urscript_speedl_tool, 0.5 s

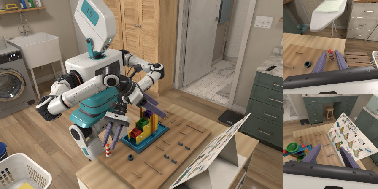R 56 503 732, 68 70 20, 29 0 -96, 80. L -191 748 770, -31 64 -70, -92 -1 39, 38. Camera 832, -2 51 86, 100 3 0

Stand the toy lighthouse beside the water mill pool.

speedl(in_tool([0.000, 0.000, 0.000, 0.00, 0.00, 0.00]), a=5) # right
rq_move(96) # right
speedl(in_tool([0.007, 0.001, -0.007, 0.00, 0.00, 0.00]), a=5) # left
rq_move(225) # left
